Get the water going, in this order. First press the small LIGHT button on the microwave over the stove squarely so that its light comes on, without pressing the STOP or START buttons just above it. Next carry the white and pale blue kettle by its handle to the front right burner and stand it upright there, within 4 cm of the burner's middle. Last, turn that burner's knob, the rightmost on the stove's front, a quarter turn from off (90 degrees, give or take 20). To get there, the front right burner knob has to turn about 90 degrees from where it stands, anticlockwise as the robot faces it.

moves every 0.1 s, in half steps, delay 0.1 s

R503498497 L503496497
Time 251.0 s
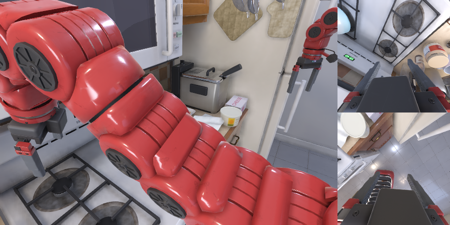C530 R642580431500600500599500514080e665514387 L432566324468591528501530404080e493529290

R503502497 L504502498
R503514497e499516502 L503514500e500518503
R503532497e499536502 L501532498e500536503
R503552497e499552502 L501550498e500552503
R503562500e499558502 L503560500e503562505
R503564500e499560502 L504562498e503562503
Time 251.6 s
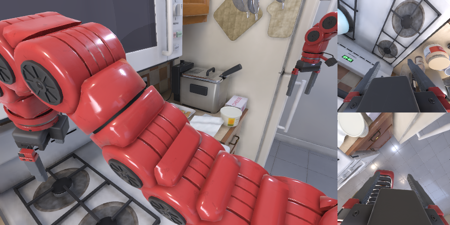C530 R642585431500600500599500514080e665518387 L432570324468591528501530404080e493533290

R504560498e499560502 L504560498e503562503
R503556497e499560502 L504556495e502560501
R503556497e499560502 L503556497e500560503
R501550498e499556502 L503550497e497554500
R501538498e500544503 L501536498e496542499
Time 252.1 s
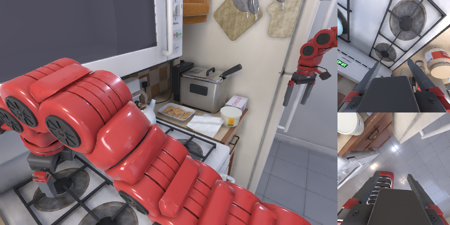C530 R642598431500600500599500514080e665531387 L432583324468591528501530405080e493546290

Le496524499
hold
hold
hold
hold
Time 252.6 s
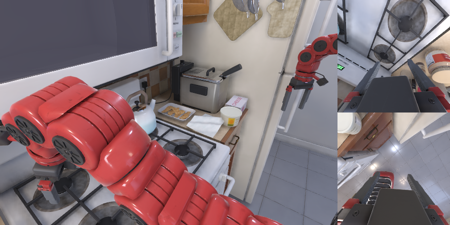C530 R642603431500600500599500514080e665536387 L432588324468591528501530404080e493551290

L500502516506496502460e506516521
L499504536510494506460e512530547
L497510566519488511460e527554589
L498514590524482515460e543564617
L502520612530478517460e559576641
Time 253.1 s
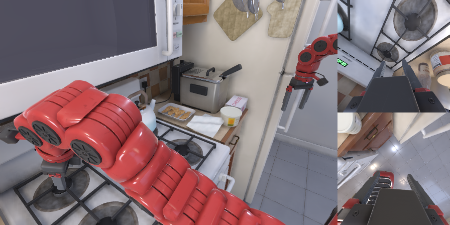C530 R642603431500600500599500514080e664536387 L431589331464587533503536407040e494555296

L510520621531474519467e569580650
L525514626532474521500e585582653
L539508624530474523500e603574647
L556496623529476525500
L571486617529476522500
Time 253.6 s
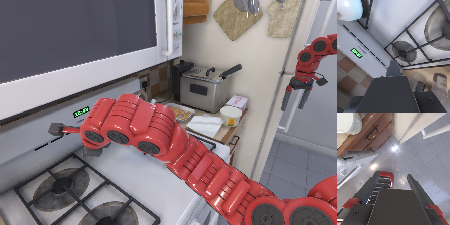C530 R642603431500600500599500514080e664536387 L434592356446572544511558419000e508570324

Re496500505 L585478611526478519500e632544607
L594472606526480516500
L598464598525484513500
L603458595525486513500
L607454588525488511500e635508557
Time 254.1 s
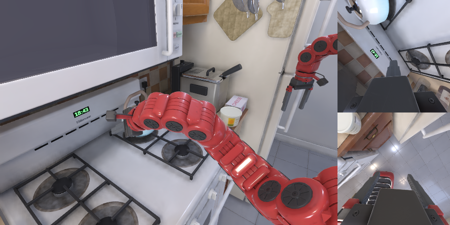C530 R642603431500600500599500514080e665536387 L452587378433557548514573433000e534578344

L611454586525488511500e639504549
L612450581526490509500e637498540
L616450580525492508500e633498531
L616446574526492509500e627498523
L617444572526494509500e624498518
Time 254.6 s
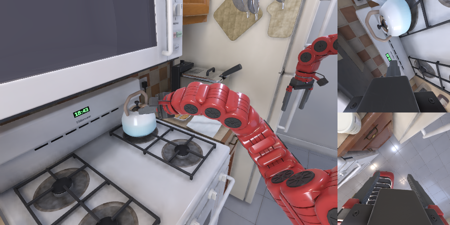C530 R642603431500600500599500514080e665537387 L474578395427543552513584448000e561578354

L615438568526494509500e617498510
L616434567526496509500e610498504
L613428564529496509500
L612424563531498510500
L606414563531498510500
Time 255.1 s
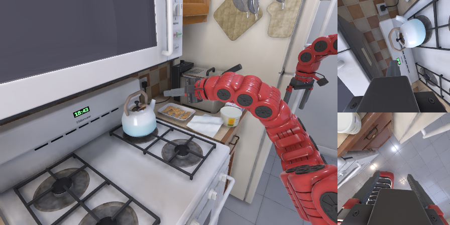C530 R642603431500600500599500514080e665537387 L497566409423529556510593465000e584577356

L600406564531500510500
L590396563533500510500
L577388560533500510500
L564388557533500510500
L551392551529500509500
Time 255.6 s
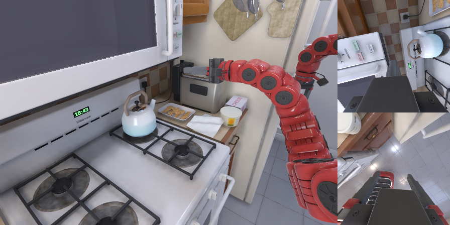C530 R642603431500600500599500514080e665537387 L516547421420512559504599485000e596576359

L536410538525500508500
L524432528519500506500
L513458516
hold
L502490501
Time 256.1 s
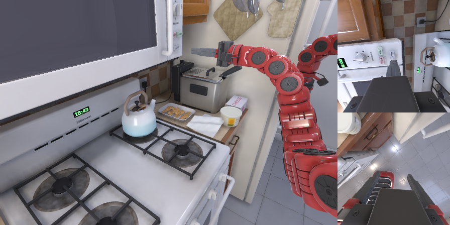C530 R642603431500600500599500514080e665537387 L522532429420501559500600499000e596572365

L501496498502502501500
hold
L500498497
L493496502
L481496510
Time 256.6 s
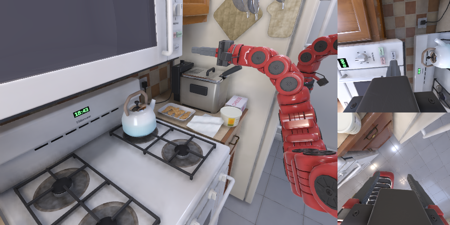C530 R642603431500600500599500514080e665537387 L522532429420500560500600500000e596572365

L466496521
L450496534
L442496540
L441496539
L449496533
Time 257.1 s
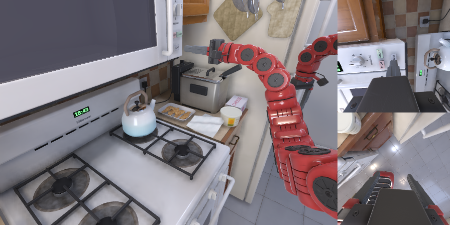C530 R642603431500600500599500514080e665537387 L514531435420500559500600500000e588571369

L461496525
L470494517
L477496512
L484498510
L490498505500502500500
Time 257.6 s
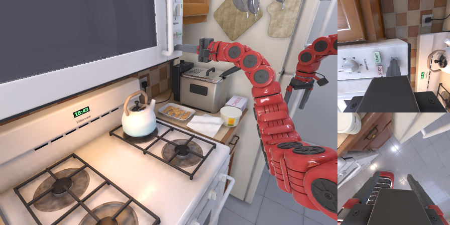C530 R642603431500600500599500514080e665537387 L507531440420500560500600500000e579570372

L498498499
L512498489
R498498499 L524498481
L533498473
L532496472
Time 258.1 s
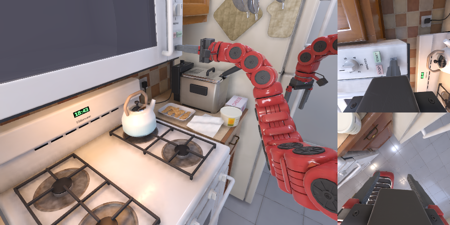C530 R642603431500600500599500514080e665537387 L509531439420500560500600500000e580570371

hold
R500498497
hold
hold
hold
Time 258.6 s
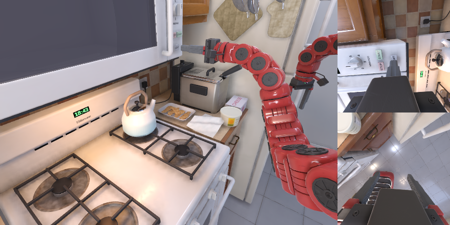C530 R642603431500600500599500514080e665537387 L512531436420500560500600500000e584571370

hold
hold
L501496496
L500494494
hold
L501496496
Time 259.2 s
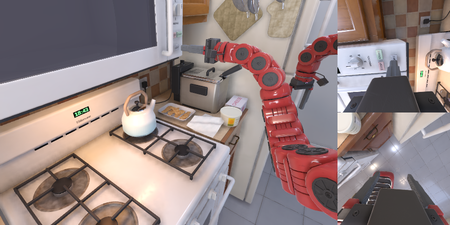C530 R642603431500600500599500514080e665537387 L513531436420500560500600500000e585570370

hold
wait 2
L501514490500500497540e509506492
L500536482497500495500
L499570473494498492500
L496596468491496489500
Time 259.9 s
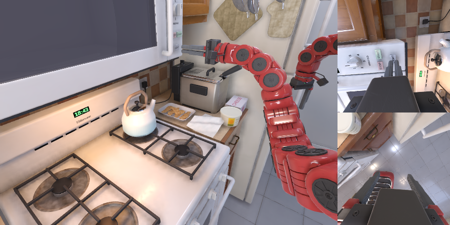C530 R642603431500600500599500514080e665537387 L513533435420501560501600500012e586571368

L482618469489496485500
L465626473489496483500
L438624490487496481500
L415610504486496480500
L395594516486498480500
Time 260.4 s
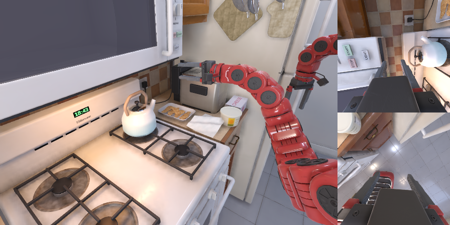C530 R642603431500600500599500514080e665537387 L509555430420512559510599493040e586582363

L383582524486500480500
L376568529487502481500
L375558530486502480500
L377544527487504481500
L387534522488504480500
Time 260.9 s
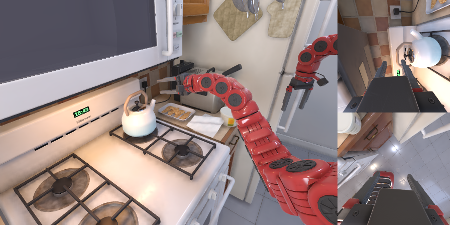C530 R642603431500600500599500514080e665537387 L486572436422528555523596483040e564583366

L408522516489504483500
L431510510493504486500
L462504505
R503498497 L483498501
L496496499500502497500
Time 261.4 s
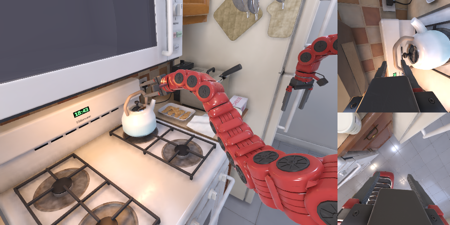C530 R642603431500600500599500514080e665537387 L468578440426540554532592476040e542576367

L500496497
hold
hold
L490502505
L480508512
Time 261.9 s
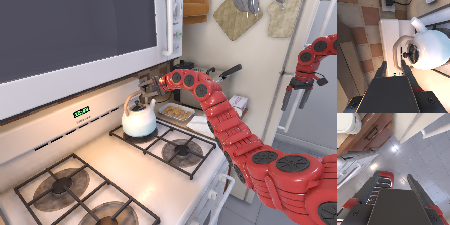C530 R642603431500600500599500514080e665537387 L467578440427541554533591476040e541575367

L466516521499502502500
L458522528
L456524528498502499500
L457520526e448472503
L465518520e453470503
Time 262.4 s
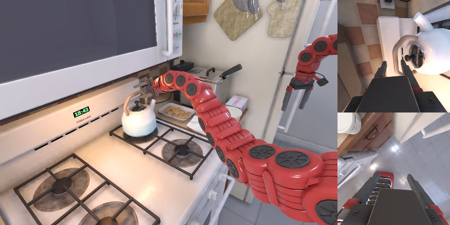C530 R642603431500600500599500514080e665537387 L460582446427541554533591475040e534573368

L471512515e465476504
L482506509e476484503
hold
L497498500
hold
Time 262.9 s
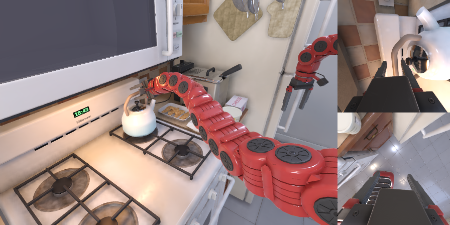C530 R642603431500600500599500514080e665537387 L455585449427542554533591475040e528569368

L501494498
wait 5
L504496498500500500468
hold
hold
L501496498
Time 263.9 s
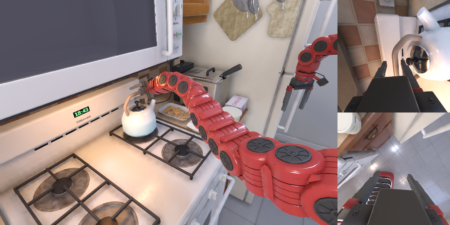C530 R642603431500600500599500514080e665537387 L455585449427542555534591475036e528569368

hold
L501488496502500501500
L504480495
L505468494
L512460492
